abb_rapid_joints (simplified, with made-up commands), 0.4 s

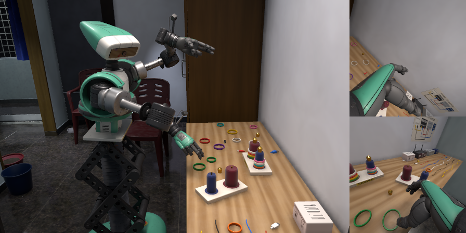R joints 85 32 -116 123 28 -101 168, 423 -96 106, 43 19 -88, 51 -86 6, 75, tips 15 1 124, 24 91 125, 6 92 125, -10 41 66, -21 39 60. L joints 108 30 -63 118 -128 85 -21, 459 -63 611, 50 -84 -20, -80 -54 26, 96, tips 15 12 123, 24 -105 124, 6 -106 125, -10 -40 66, -21 -39 60. Torso joints 303. Base. Camera 397 -1356 742, -5 94 -33, 100 4 -4
T_ROB_R: MoveAbsJ [84.8,32.1,-115.5,122.9,28.4,-100.5,168.5], v10, fine, tool0;
T_ROB_R: g_MoveTo 75.5;
T_ROB_R: Set_thumb [15.3,1.1,124.3];
T_ROB_R: Set_index [24.2,91.3,125.4];
T_ROB_R: Set_middle [6.4,91.8,125.3];
T_ROB_R: Set_ring [-9.7,40.6,66.3];
T_ROB_R: Set_little [-21.1,39.3,59.7];
T_ROB_L: MoveAbsJ [108.1,29.8,-62.7,118.0,-128.2,84.6,-21.2], v10, fine, tool0;
T_ROB_L: g_MoveTo 96.0;
T_ROB_L: Set_thumb [15.1,12.3,123.0];
T_ROB_L: Set_index [23.9,-105.4,124.4];
T_ROB_L: Set_middle [5.9,-106.2,125.3];
T_ROB_L: Set_ring [-10.1,-40.0,66.5];
T_ROB_L: Set_little [-21.2,-39.1,60.0];
Set_torso [303.2];
Set_base [0.0,0.0,0.0];

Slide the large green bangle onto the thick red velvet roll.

T_ROB_R: MoveAbsJ [75.0,34.1,-114.8,122.6,12.3,-96.5,163.9], v100, fine, tool0;
T_ROB_R: g_MoveTo 75.6;
T_ROB_R: Set_thumb [14.8,0.7,124.3];
T_ROB_R: Set_index [24.2,91.5,125.4];
T_ROB_R: Set_middle [6.4,91.6,125.2];
T_ROB_R: Set_little [-20.8,39.2,59.1];
T_ROB_L: MoveAbsJ [108.0,29.9,-62.8,118.1,-128.3,84.5,-21.2], v10, fine, tool0;
T_ROB_L: Set_thumb [15.0,12.0,123.1];
T_ROB_L: Set_index [23.6,-105.5,124.3];
T_ROB_L: Set_middle [5.5,-106.2,125.3];
T_ROB_L: Set_ring [-9.8,-40.1,66.7];
T_ROB_L: Set_little [-20.9,-39.3,59.9];
Set_base [0.2,0.0,0.0];
